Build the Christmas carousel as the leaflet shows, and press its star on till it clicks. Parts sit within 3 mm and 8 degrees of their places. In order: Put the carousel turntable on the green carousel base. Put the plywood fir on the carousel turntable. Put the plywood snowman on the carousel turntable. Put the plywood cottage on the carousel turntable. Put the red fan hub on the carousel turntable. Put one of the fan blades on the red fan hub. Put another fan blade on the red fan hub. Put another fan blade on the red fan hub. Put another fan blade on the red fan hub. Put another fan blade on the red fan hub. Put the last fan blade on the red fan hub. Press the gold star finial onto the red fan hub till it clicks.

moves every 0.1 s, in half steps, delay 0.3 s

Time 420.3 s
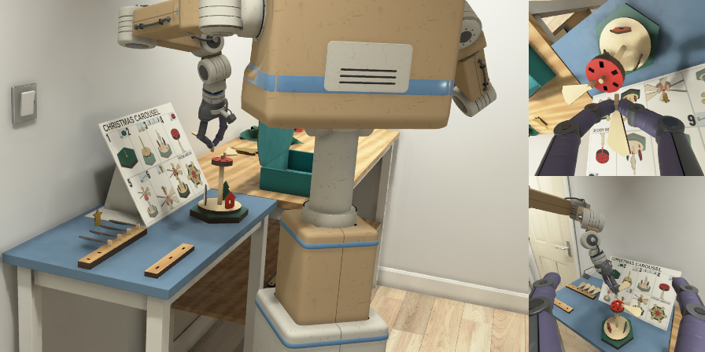C516 R543556754402507480480502598126t500426646i500574647e642567725 L472615740499591541430529435000t500508645i500492646e429537683

L499506496
hold
hold
hold
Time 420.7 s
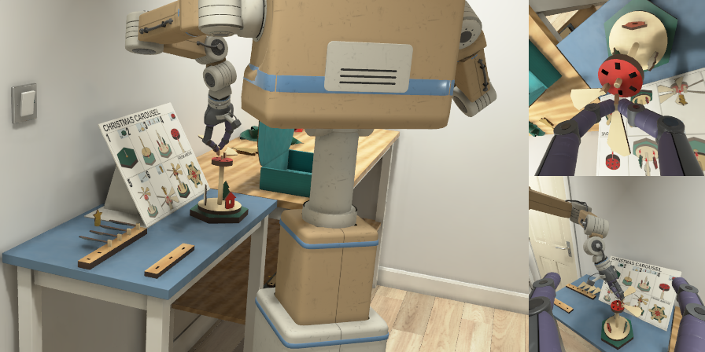C516 R543556754402507480480502598126t500426646i500574647e642568725 L475619744500590543429530437000t500508645i500492646e432540685

hold
L499498496
L497498495
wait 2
L501502496499498502500
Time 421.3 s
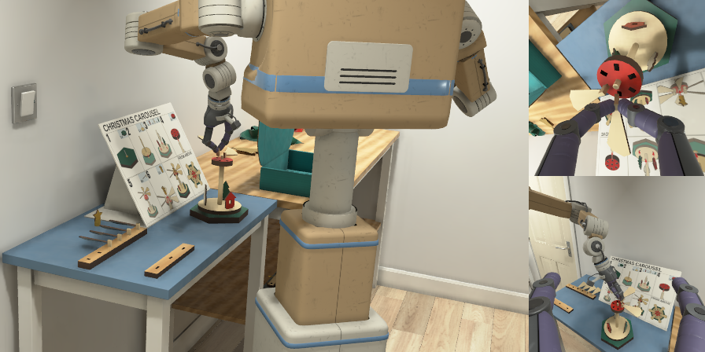C516 R543556754402507480480502598126t500426646i500574647e642567725 L475620744500590543429530437000t500508645i500492646e432540684

L501506496498498501500
L502504494
L500500494496500499500
L498498499485500502500
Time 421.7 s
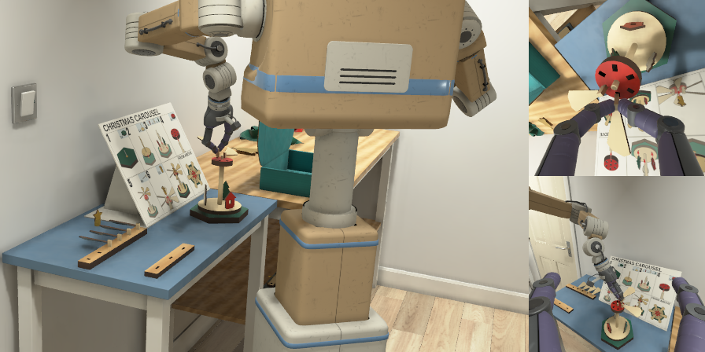C516 R543556754402507480480502598126t500426646i500574647e642567725 L475621744499590543429530436000t500508645i500492646e432540684

L498498506472498502500
L501498511464498502500
L501496511462500501500
L502500509464500502500e575470550
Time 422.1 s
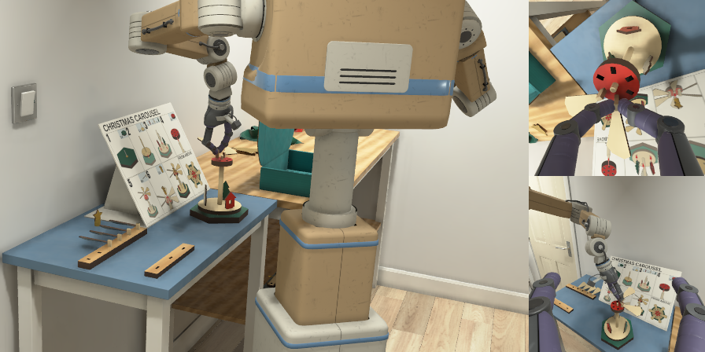C516 R543556753402507480480502598126t500426646i500574647e642567725 L475621743498593536429524434000t500508645i500492646e434540686

L500502508468500501500e583472550
L498504506481500501500e558486528
L498502501
L497504497
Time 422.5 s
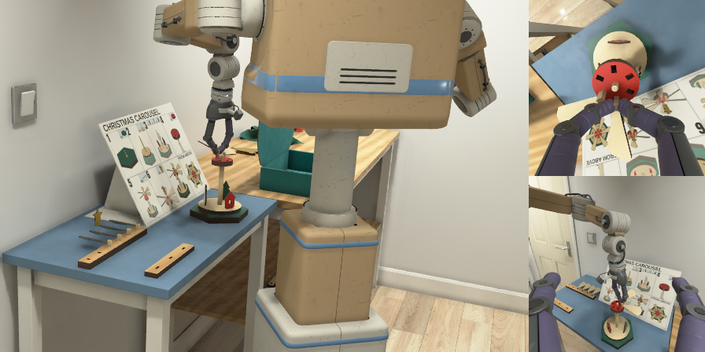C516 R543556754402507480480502598126t500426646i500574647e642567725 L475622746498600509429505430000t500508645i500492646e447535697

L497504495501500498500
hold
hold
hold
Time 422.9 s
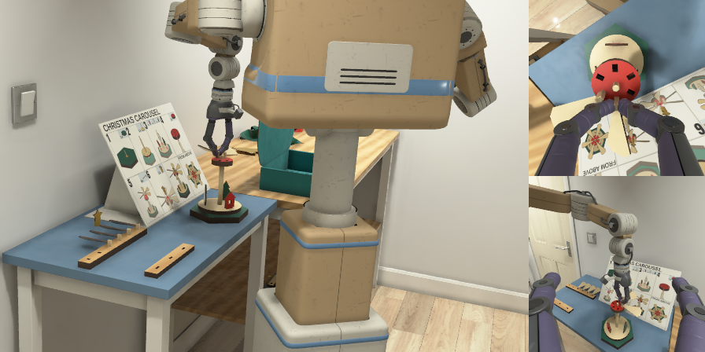C516 R543556754402507480480502598126t500426646i500574647e642568725 L475623746498600503429501430000t500508645i500492646e454533700

hold
hold
Lt500477487i500536475
hold
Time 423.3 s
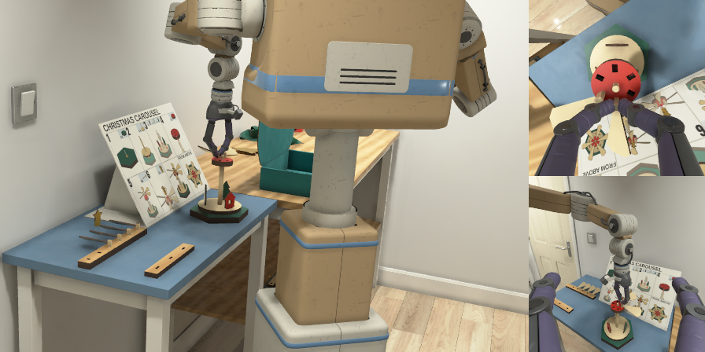C516 R543556754402507480480502598126t500426646i500574647e642568725 L475623746498600503429501430000t500508645i500492646e454533700

hold
hold
hold
hold
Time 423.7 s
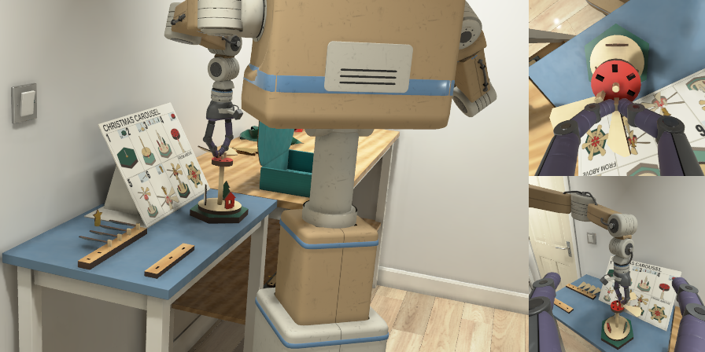C516 R543556754402507480480502598126t500426646i500574647e642568725 L475623746498600503429501430000t500508645i500492646e454533700

L501496498500514500500
L502496501500528500500
L504496501502536501500
L504498499502536501500
